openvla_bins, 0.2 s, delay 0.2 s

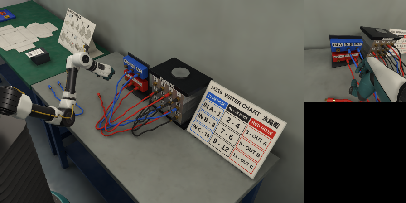R -268 -146 1688, -4 45 89, 100 -4 7, 10, tips 17 29 106, 18 65 108, 6 44 74, -10 40 66, -21 39 60. Base. Camera 2010, 1 -77 -64

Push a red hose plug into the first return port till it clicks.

119 150 154 126 113 115 28 128 128 128 128 128 128 128 128 128 128 128 128 128 128 128 128 128 128
